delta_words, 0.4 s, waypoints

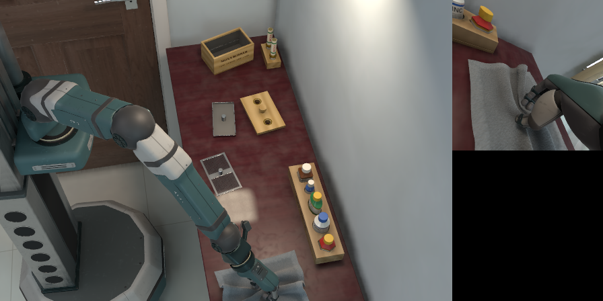R 97 1457 592, 0 100 0, 82 0 -57, 19, tips 15 25 124, 21 59 126, 4 59 125. Base. Camera 2255, 0 81 59, 100 0 0

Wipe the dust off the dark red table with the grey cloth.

R down 1 tipaway 0 close 19t500509500i500490500m500492500 B500500500
